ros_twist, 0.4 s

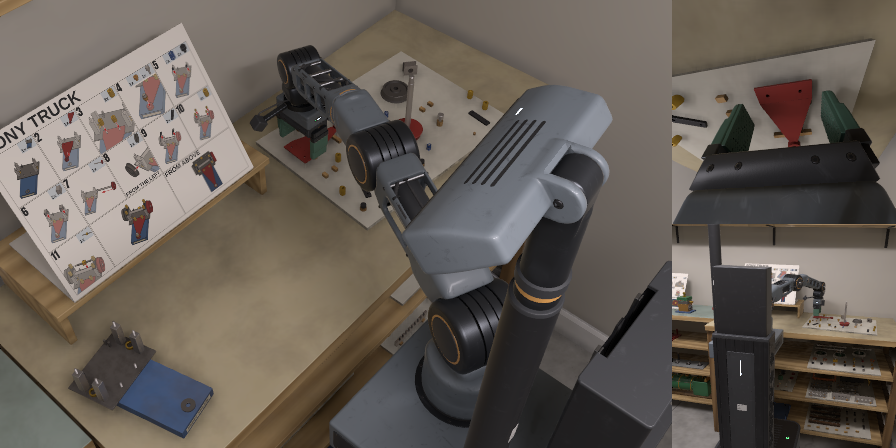R 647 -250 50, 0 1 -100, 100 -7 0, 84. Base. Camera -205 616 1186, 43 -49 -76, -75 -66 0

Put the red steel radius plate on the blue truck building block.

twist: {linear: {x: 0.002, y: -0.007, z: -0.021}, angular: {x: 0.00, y: 0.00, z: -0.02}}
gripper: {position: 0.084}
cmd_vel: {linear: {x: 0.000, y: 0.000}, angular: {z: 0.000}}
